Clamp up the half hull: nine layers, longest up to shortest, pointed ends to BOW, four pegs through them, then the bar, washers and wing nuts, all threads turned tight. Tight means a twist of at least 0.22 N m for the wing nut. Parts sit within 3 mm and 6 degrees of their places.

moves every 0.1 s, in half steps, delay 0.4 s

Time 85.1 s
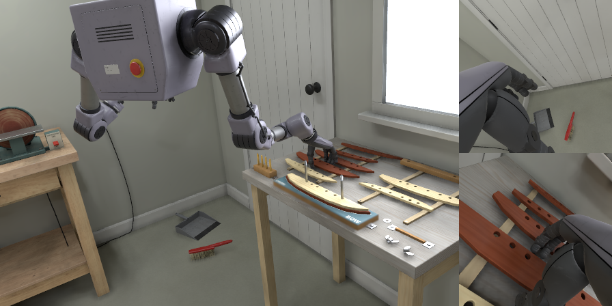C521 R573660609500600500586500551059t515510624i524583625m505584625r486584622l464584610e505594533 L416591663500600501451501413096t515512623i526395624m505394625r484394622l461400604e362587588

Rt500504500i500499500m500495500r500494500l501496500
Rt500499500i500501500m500495500r501494500l501496500
Rt501509499i500495499m500499499r500498499l501495500
Rt502527494i499486497m500495498r500496499
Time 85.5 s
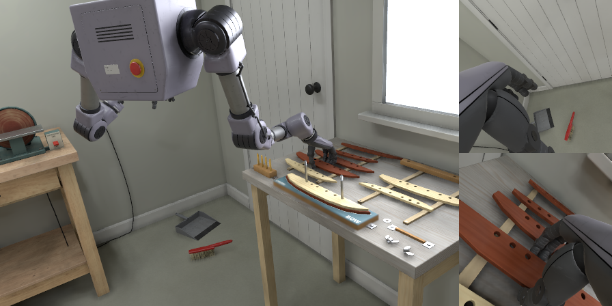C521 R573660609500600500586500551047t515516624i523578625m505578625r486578622l465578610e505594533 L416591663500600501451501413096t515512623i526395624m505394625r484394622l461400604e362587588

Rt504544486i498478495m500491497r500494499
Rt504545483i498476494m500488497r500494499
R500486500t504545482i498474493m500486496r500493498
R500462497l500498500
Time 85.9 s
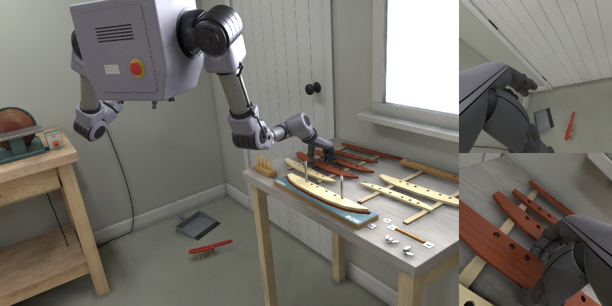C521 R573660609500600500586500551045t515516624i523576625m505575625r487574622l467573610e505594533 L416591663500600501451501413096t515512623i526395624m505394625r484394622l461400604e362587588

R495442481m500485496
R489432450500498500500
R482434425
R480438414
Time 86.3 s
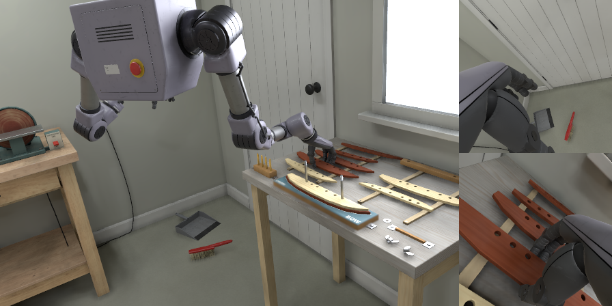C521 R573658609500600500586500551042t515519624i523576625m505576625r487575622l467572610e504595532 L416591663500600501451501413096t515512623i526395624m505394625r484394622l461400604e362587588

R479442409
R477446406498498501500
R478450405
R476454402
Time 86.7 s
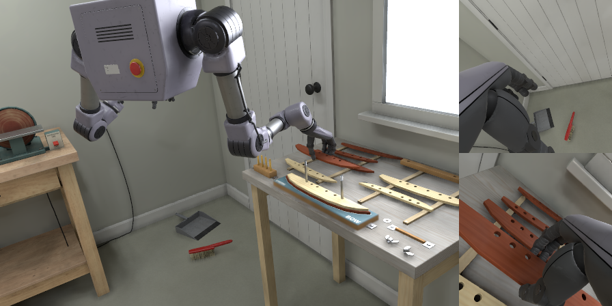C521 R570644598500600500586499551042t515519624i523576625m505576625r487575622l467570610e499599519 L416591663500600501451501413096t515512623i526395624m505394625r484394622l461400604e362587588

R476464399498498501500
R475474395
R477480393
R475484395
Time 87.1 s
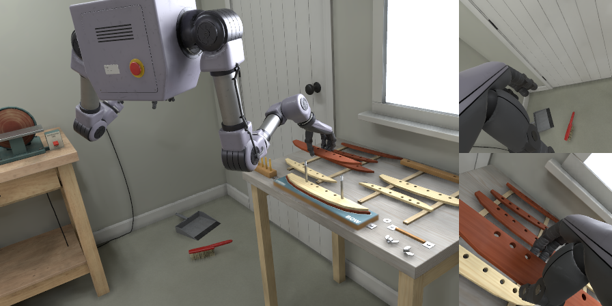C521 R566633579500600500586499552042t515519624i523576625m505576625r487575622l467570610e496601500 L416591663500600501451501413096t515512623i526395624m505394625r484394622l461400604e362587588

R478490408500498500500
R484502431
R491506463
R496504488
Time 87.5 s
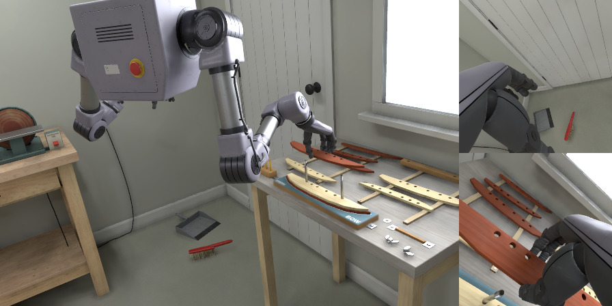C521 R561628557500600500585500553042t515519624i523576625m505576625r487575622l467570610e497596474 L416591663500600501451501413096t515512623i526395624m505394625r484394622l461400604e362587588

hold
R500500500
hold
R500506500500500503500
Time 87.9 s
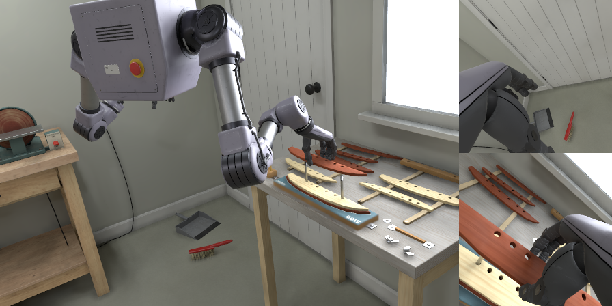C521 R558628545500600500585500553042t515519624i523576625m505576625r487575622l467570610e499589459 L416591663500600501451501413096t515512623i526395624m505394625r484394622l461400604e362587588

R500518500501498504500
R502522499501498504500
R500520497
R500512500
R498510501
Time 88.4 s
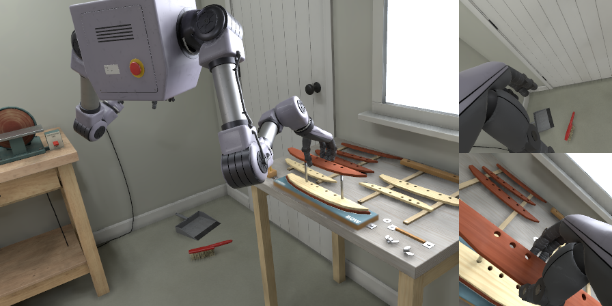C521 R557629545499600500585501553042t515519624i523576625m505576625r487575622l467570610e500589459 L416591663500600501451501413096t515512623i526395624m505394625r484394622l461400604e362587588

R500508500
Rr500494499
hold
hold
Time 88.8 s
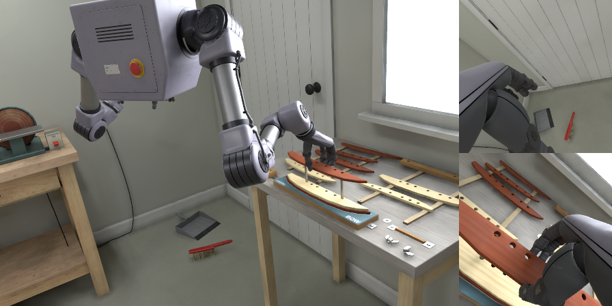C521 R557632545497600500584502554042t515519624i523576625m505576625r487575622l467570610e499589459 L416591663500600501451501413096t515512623i526395624m505394625r484394622l461400604e362587588

R503506500497500505500
R505512503494500512500
R505516503495500509500
R505514503497500505500
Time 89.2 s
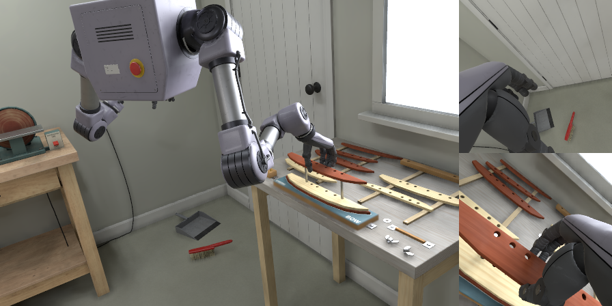C521 R557633545497600500584502554042t515519624i523576625m505576625r487575622l467570610e499589459 L416591663500600501451501413096t515512623i526395624m505394625r484394622l461400604e362587588

R503516500
R502516499502500499500
R499526498504500492500
R496538498507500487500
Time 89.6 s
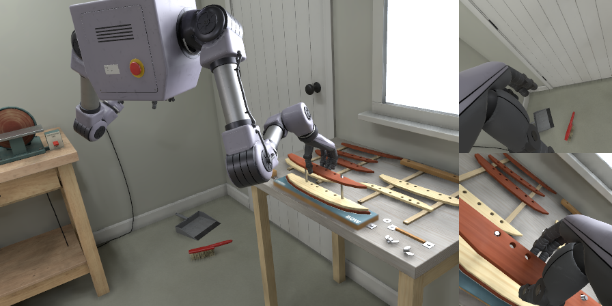C521 R558636545491600497584509554042t515518624i523575625m505575625r487575622l467570610e502590461 L416591663500600501451501413096t515512623i526395624m505394625r484394622l461400604e362587588

R496552498
R498560497
R500552500
R499536498
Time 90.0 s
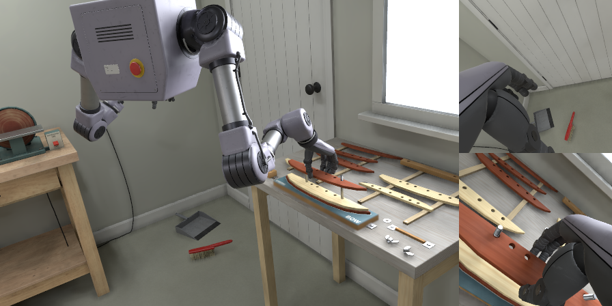C521 R558641545496600500584504554042t515518624i523575625m505575625r487575622l467570610e497591462 L416591663500600501451501413096t515512623i526395624m505394625r484394622l461400604e362587588

R499518498
hold
hold
Rt504535489i498480495m500490497r500495499
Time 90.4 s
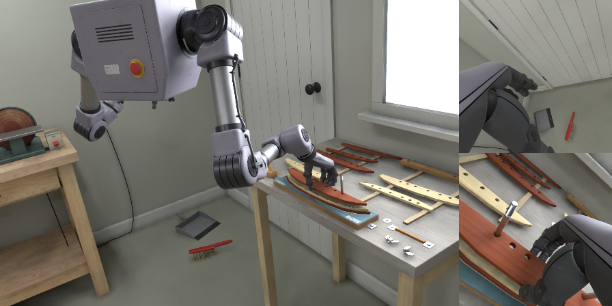C521 R557652545497600501584502554042t515518624i523575625m505575625r487575622l467570610e493592464 L416591663500600501451501413096t515512623i526395624m505394625r484394622l461400604e362587588

Rt501513498i499493499m500496499r500498500
Rt500499500i500501500m500501500r500501500
Rl500501500
Rr500501500l500502500
Rt500500499i500501500m500501500r500501500
Rt500498500i500502500m500503500r500503500l499504500
Rt500493500i501506500m500507500r499506500l498508500
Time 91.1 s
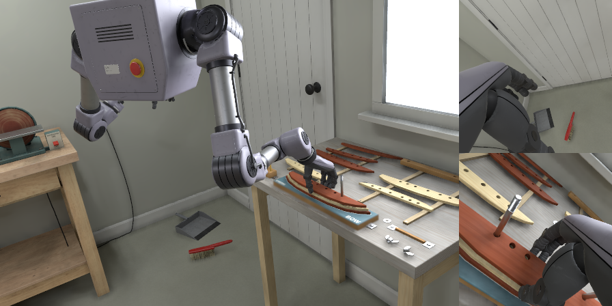C521 R557652545497600501584502554045t515516624i523577625m505577625r487576622l467570610e493592464 L416591663500600501451501413096t515512623i526395624m505394625r484394622l461400604e362587588

Rt500491500i501509500m500509500r499509500l498511500
Rt500495500i501507500m500505500r499506500l498509500
Ri500502500m500501500r500502500
Rt500501500i500498500m500498500r500499500
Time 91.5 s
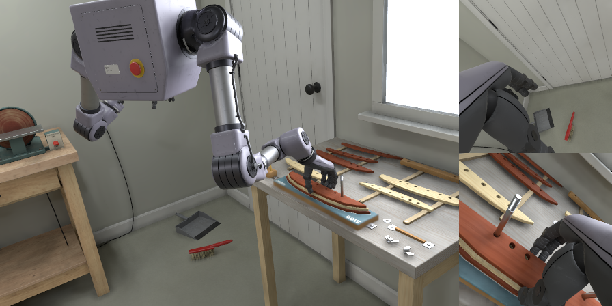C521 R557653545497600501584502554049t515515624i523579625m505579625r486578622l466573610e493592464 L416591663500600501451501413096t515512623i526395624m505394625r484394622l461400604e362587588

R503496500i500497500
R506474501
R517452499t500501500
R553456493499498498500
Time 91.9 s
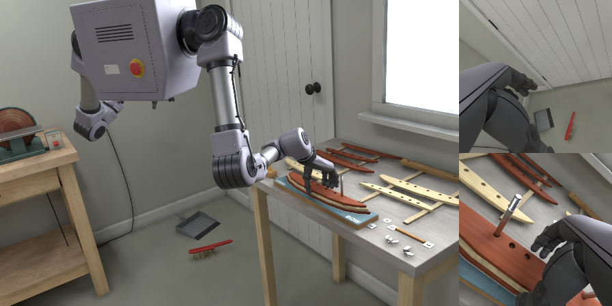C521 R557652545497600501584502554062t515509624i524586625m505585625r486585622l464584610e493592464 L416591663500600501451501413096t515512623i526395624m505394625r484394622l461400604e362587588

R592478488
R616490485
R618494485502498499500
R617498486
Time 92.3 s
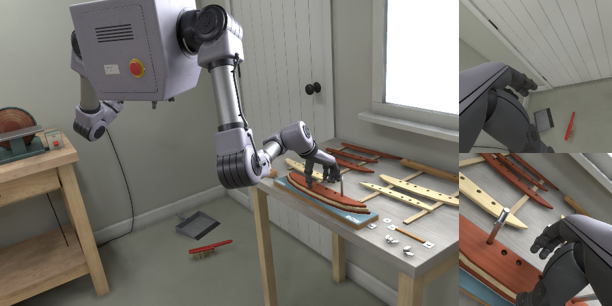C521 R562646544497600500584502554059t515510624i524584625m505584625r486584622l464584610e500590461 L416591663500600501451501413096t515512623i526395624m505394625r484394622l461400604e362587588

R614498486499498498500
R617498486499498498500
R616496485500498497500
R616496485500498497500
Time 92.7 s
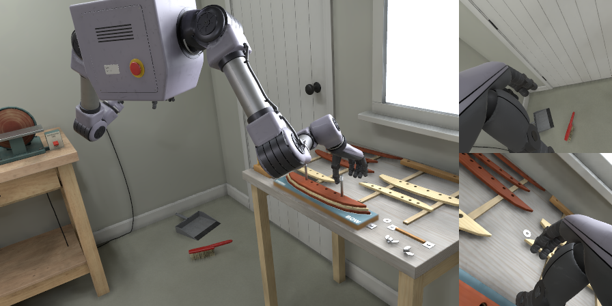C521 R586644542497600501583502556059t515510624i524584625m505584625r486584622l464584610e526581458 L416591663500600501451501413096t515512623i526395624m505394625r484394622l461400604e362587588

R614498486
R612498487499498498500
R612498487
R594496489
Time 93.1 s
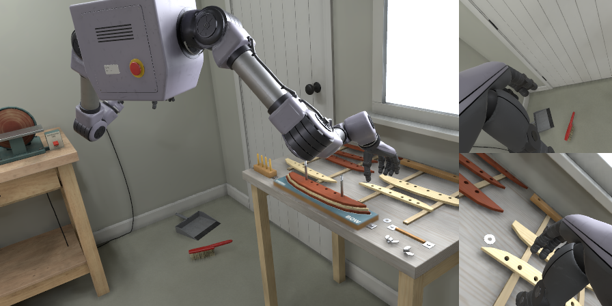C521 R610644539498600500582501557059t515510624i524584625m505584625r486584622l464584610e541575463 L416591663500600501451501413096t515512623i526395624m505394625r484394622l461400604e362587588

R566500493500498497500
R532502495
R509502498499500498500
hold
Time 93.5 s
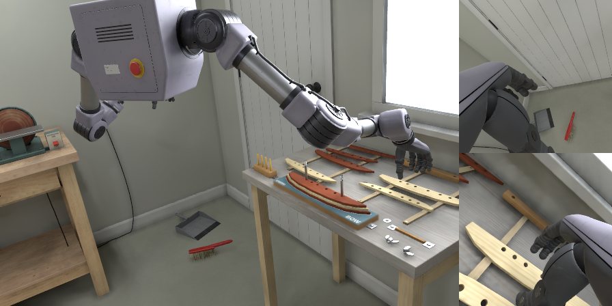C521 R633643536498600500582501558059t515510624i524584625m505584625r486584622l464584610e550574476 L417591663500600501451501413096t515512623i526395624m505394625r484394622l461400604e362587588

hold
R500526500500502497500
R500552500
R497568502
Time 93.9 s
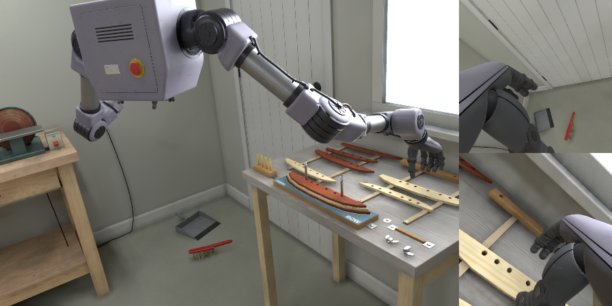C521 R637643535499600500581501558059t515510624i524584625m505584625r486584622l464584610e551573480 L416591663500600501451501413096t515512623i526395624m505394625r484394622l461400604e362587588

R500564503
R500552500
R500534500
R502518499
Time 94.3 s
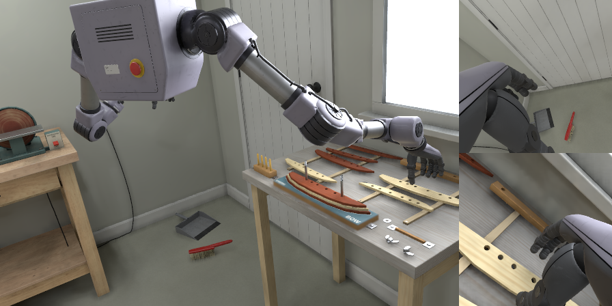C521 R637652536500600500582500558059t515510624i524584625m505584625r486584622l464584610e549577486 L416591663500600501451501413096t515512623i526395624m505394625r484394622l461400604e362587588

hold
hold
hold
Rt500504500i500497500m500496500r500497500l500498500
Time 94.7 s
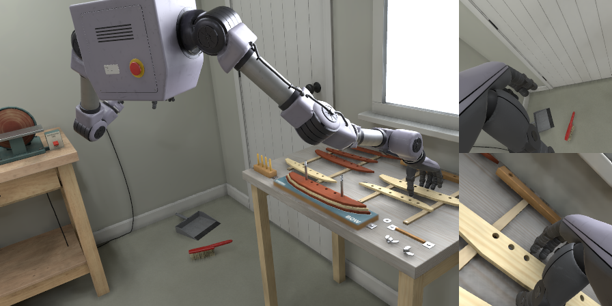C521 R637660536500600500582500558059t515510624i524584625m505584625r486584622l464584610e549579493 L416591663500600501451501413096t515512623i526395624m505394625r484394622l461400604e362587588

R500500500t500506500i500495500m500495500r500495500l501496500
Rm500495500
Rt500505500i500495500m500495500r500495500l501497500
Rt500504500i500495500m500495500r500495500l501497500
Ri500495500m500495500r500495500l501497500
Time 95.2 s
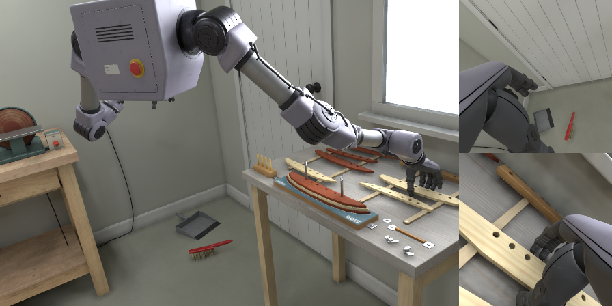C521 R637660536500600500582500558053t515513624i524581625m505581625r486582622l465582610e549579493 L416591663500600501451501413096t515512623i526395624m505394625r484394622l461400604e362587588

Rt500503500i500495500m500495500r500495500l501497500
Rt500499500i500499500m500499500r501494500l501497500
Rt501517497i499492498m500496498l501494500
Rt503534490i499484496m500492497r500495499l501494500
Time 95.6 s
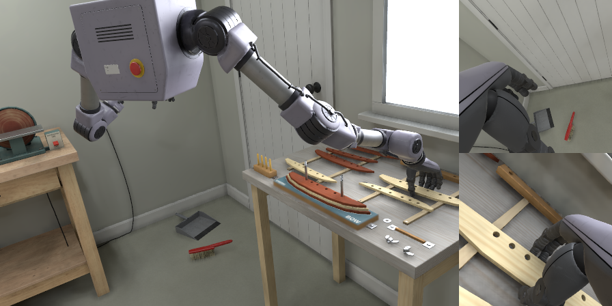C521 R637660536500600500582500558043t515517624i523576625m505575625r487576622l466578610e549579493 L416591663500600501451501413096t515512623i526395624m505394625r484394622l461400604e362587588

Rt505546482i498478494m500488496r500493498
Ri498478494
R500486500t504544482i498475493m500486496l501497500
R497462500
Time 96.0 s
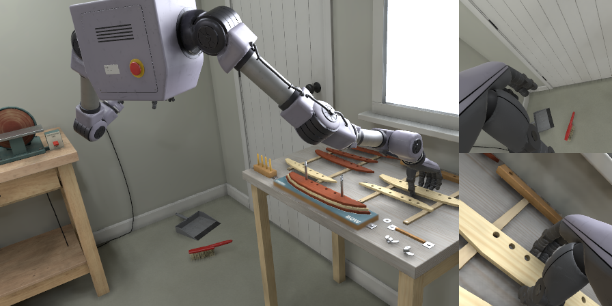C521 R637660536500600500582500558040t515519624i523573625m505573625r487572622l467572610e549579493 L416591663500600501451501413096t515512623i526395624m505394625r484394622l461400604e362587588

R478444502
R444444506500502500500
R412452511
R398460512
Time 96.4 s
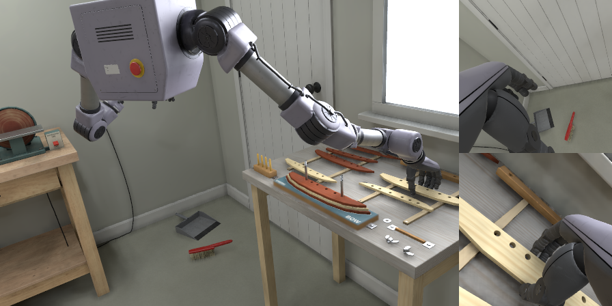C521 R637657536501600500582500558038t515520624i523574625m505573625r487572622l467568610e549579490 L416591663500600501451501413096t515512623i526395624m505394625r484394622l461400604e362587588

R396464514501502502500
R396466514
R396466514501502502500
R398466512
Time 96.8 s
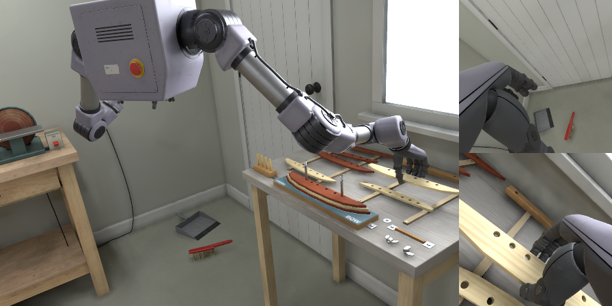C521 R622646538501600499582499557038t514520624i523573625m505573625r487572622l468568610e543576470 L416591663500600501451501413096t515512623i526395624m505394625r484394622l461400604e362587588

R396466514501502502500
R398468512500502503500
R396466514500502503500
R393468513
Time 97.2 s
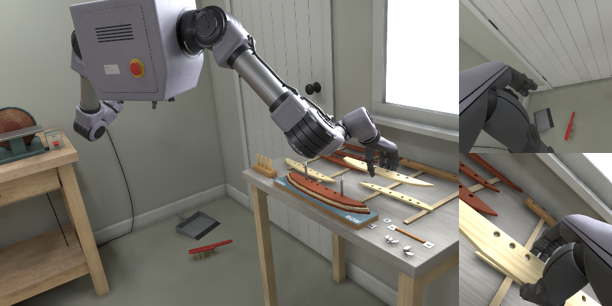C521 R600639540501600500583499556038t514520624i523573625m505573625r487572622l468568610e537573458 L416591663500600501451501413096t515512623i526395624m505394625r484394622l461400604e362587588

R396470514498502501500
R394472515
R407480515501502502500
R432494511
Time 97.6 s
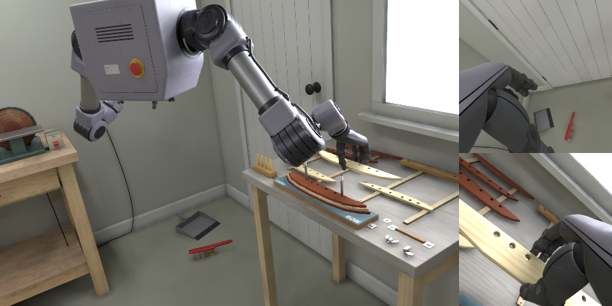C521 R579632543501600500584499554038t514520624i523573625m505573625r487572622l468568610e526577453 L416591663500600501451501413096t515512623i526395624m505394625r484394622l461400604e362587588

R461502505
R486504501
hold
hold
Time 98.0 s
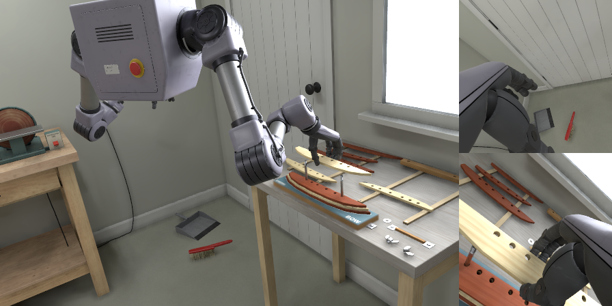C521 R560627545501600501585499553038t514520624i523573625m505573625r487572622l468568610e502588459 L416591663500600501451501413096t515512623i526395624m505394625r484394622l461400604e362587588

R500500500
R498506501498500501500
R500518503498498504500
R500524503497496505500t506544482
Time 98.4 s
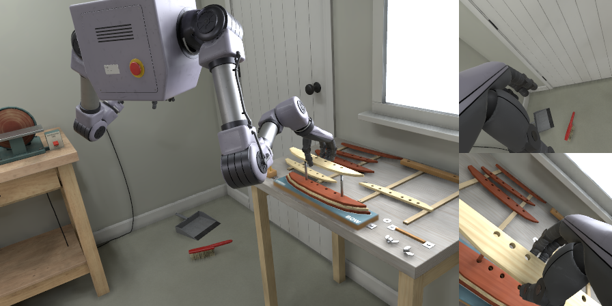C521 R558628545500600500585499553038t514520624i523573625m505573625r487572622l468568610e499590460 L416591663500600501451501413096t515512623i526395624m505394625r484394622l461400604e362587588

R503518500
R502512499
R499512498
hold
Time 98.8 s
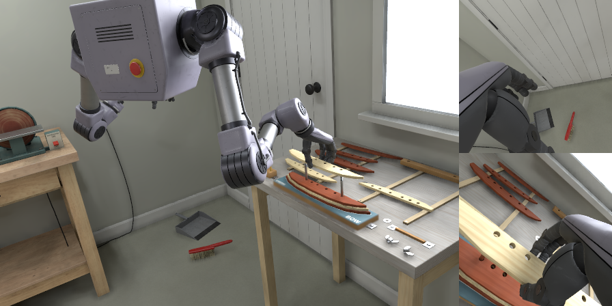C521 R558631545498600499584502554038t514520624i523573625m505573625r487572622l468568610e499590461 L416591663500600501451501413096t515512623i526395624m505394625r484394622l461400604e362587588

R500504500
hold
hold
hold
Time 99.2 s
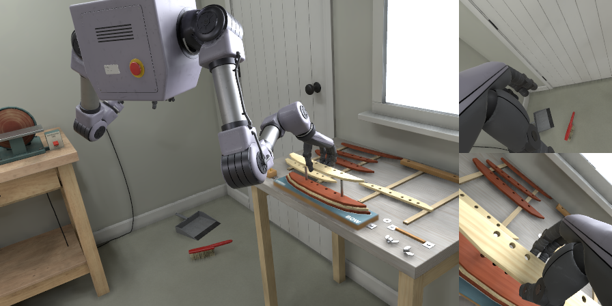C521 R558633545498600498584503555038t515520624i523573625m505573625r487572622l468568610e499590461 L416591663500600501451501413096t515512623i526395624m505394625r484394622l461400604e362587588

R502506503498500507500
R505514503494500512500
R507516502493500511500
R504516502
R501520502503502498500
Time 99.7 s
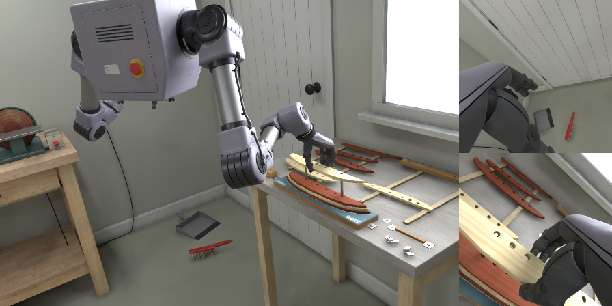C521 R558634545497600498584503555038t515520624i523573625m505573625r487572622l468568610e500590461 L416591663500600501451501413096t515512623i526395624m505394625r484394622l461400604e362587588

R497526500505502491500
R496542498505500491500
R496558498504500492500
R499556498
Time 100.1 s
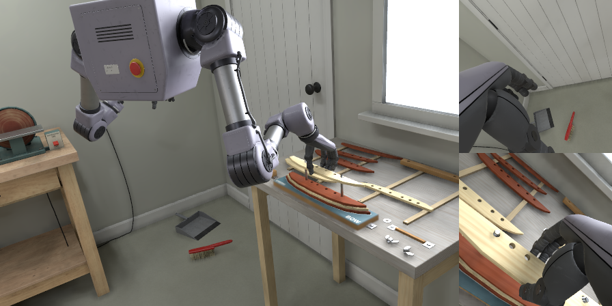C521 R558637546491599495583510554038t515519624i523573625m505572625r487572622l468568610e501591463 L416591663500600501451501413096t515512623i526395624m505394625r484394622l461400604e362587588

R497542500
R500522500502500499500
hold
hold
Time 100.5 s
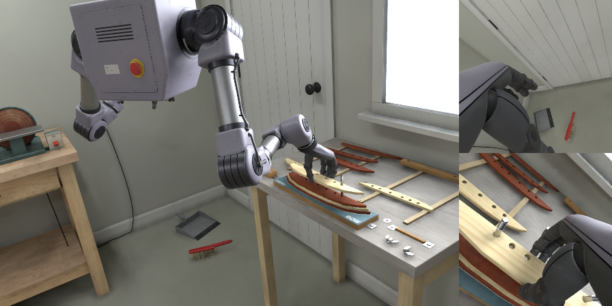C521 R558647545497600498584503554038t515520624i523573625m505573625r487572622l468568610e494592464 L416591663500600501451501413096t515512623i526395624m505394625r484394622l461400604e362587588

hold
Rt504535489i499482496m500490498r500495499
Rt501513498i500494499m500497499r500498500
Rt500499500i500501500m500500499r500501500
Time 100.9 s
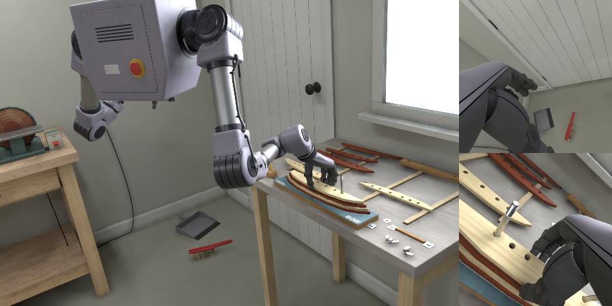C521 R558651545498600499584502555038t515520624i523573625m505573625r487572622l468568610e493592465 L416591663500600501451501413096t515512623i526395624m505394625r484394622l461400604e362587588

Rm500500499l500501500
Rt500499500m500501500r500501500l500502500
Ri500501500r500501500
Rt500498500i500503500m500503500r500503500l499504500
Rt500494500i501507500m500506500r499506500l498508500
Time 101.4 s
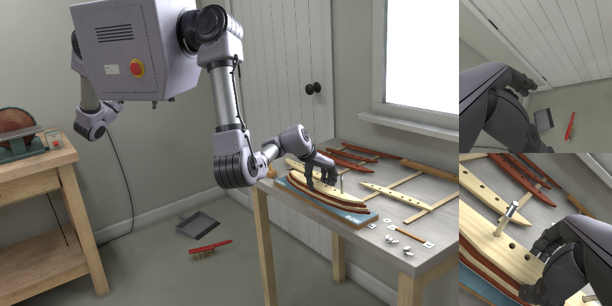C521 R558651545498600499584502554042t515517624i523575626m505574625r487573622l468568610e493592465 L416591663500600501451501413096t515512623i526395624m505394625r484394622l461400604e362587588

Rt500491500i501509500m500509500r499508500l498511500
R500500500t500495500i501505500m500506500l498510500
Rt500499500i500501500m500502500
Rt500502500i500498500m500499500
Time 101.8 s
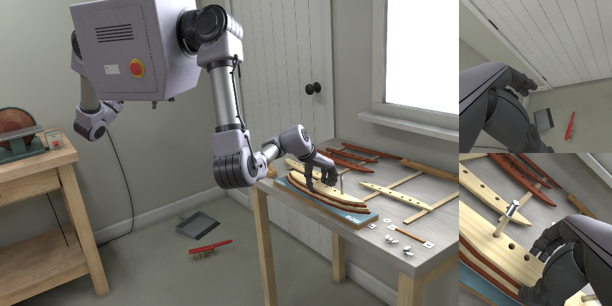C521 R558651545498600499584502554048t515515624i523578626m505577625r487576622l467573610e493592465 L416591663500600501451501413096t515512623i526395624m505394625r484394622l461400604e362587588

R500496500
R502474503
R508454514
R526464549
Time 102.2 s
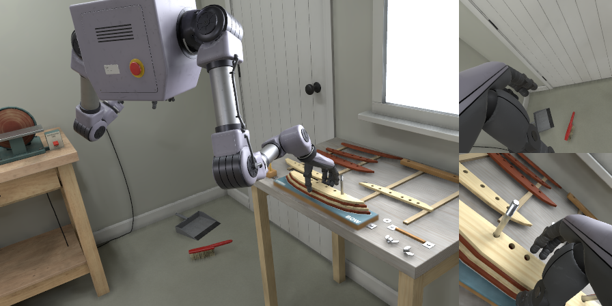C521 R558651545498600499584502554057t515511624i524583626m505583625r486582622l465582610e493592465 L416591663500600501451501413096t515512623i526395624m505394625r484394622l461400604e362587588

R543486583500502500500
R552504604
R551510603499502498500
R552512601500502497500
